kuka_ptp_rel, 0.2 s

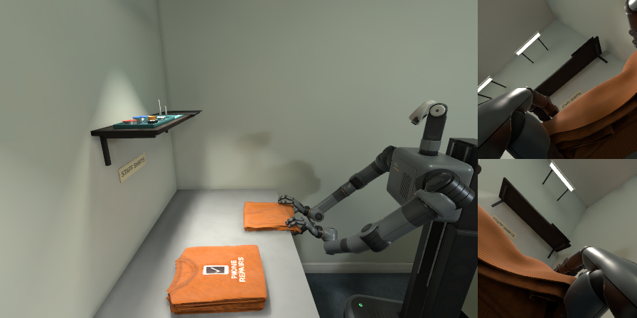R joints 19 40 -51 64 -106 -59 161, 644 -228 7, 95 3 -30, 30 0 95, 82, tips 17 -3 124, 28 95 127, 6 97 124, -17 97 121. L joints 42 6 -96 49 -53 -97 132, 594 -22 1, 92 23 -31, -30 -8 -95, 54, tips 17 -14 124, 27 -82 125, 6 -87 125, -16 -82 121. Torso joints 631. Base. Camera 623 1055 722, 22 -93 -29, -98 -22 -2

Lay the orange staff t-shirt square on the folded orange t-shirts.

R: PTP_REL {A1 -0.46, A2 0.39, A3 0.05, A4 0.73, A5 0.11, A6 -0.12, A7 -0.22}
R: GRIP(77.9)
R: SET_thumb({thumb_x 0.1, thumb_y 3.4, thumb_z 0.2})
R: SET_middle({middle_x 0.0, middle_y -4.2, middle_z 0.0})
R: SET_ring({ring_x -0.1, ring_y -4.8, ring_z 0.0})
L: PTP_REL {A1 -0.06, A2 0.16, A3 0.01, A4 0.57, A5 -0.12, A6 -0.29, A7 -0.33}
L: GRIP(17.2)
L: SET_thumb({thumb_x 1.6, thumb_y -17.0, thumb_z -3.9})
L: SET_index({index_x -0.8, index_y 11.0, index_z -2.1})
L: SET_middle({middle_x 0.0, middle_y 7.8, middle_z -1.1})
L: SET_ring({ring_x 0.1, ring_y 4.5, ring_z 0.0})
